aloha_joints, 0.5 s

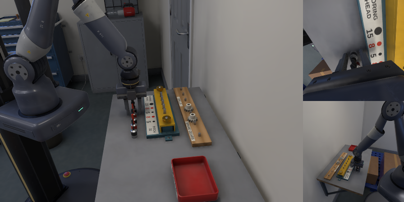R joints -27 39 107 0 34 87, 387 164 16, -1 -1 -100, 87 50 -1, 37. Torso joints 531. Base. Camera 815 -479 502, -41 76 -50, 90 44 -7
[-0.466, 0.686, 1.875, -0.005, 0.588, 1.518, 0.34, 0.531, 0.000, 0.000, 0.000]

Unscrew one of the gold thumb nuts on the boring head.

[-0.473, 0.471, 1.824, -0.003, 0.854, 1.523, 0.34, 0.531, 0.000, 0.000, 0.000]
